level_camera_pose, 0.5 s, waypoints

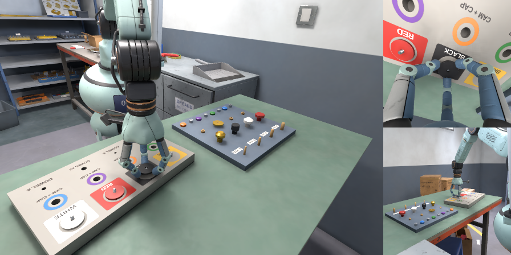R -96 335 409, 0 100 -1, 70 1 71, 33, tips 0 -23 147, 22 13 147, -21 12 146. Base. Camera 383, 2 47 88, 100 -4 0
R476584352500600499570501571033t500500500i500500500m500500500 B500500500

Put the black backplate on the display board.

R476584352500600499570501571018t500505498i494496497m506498498
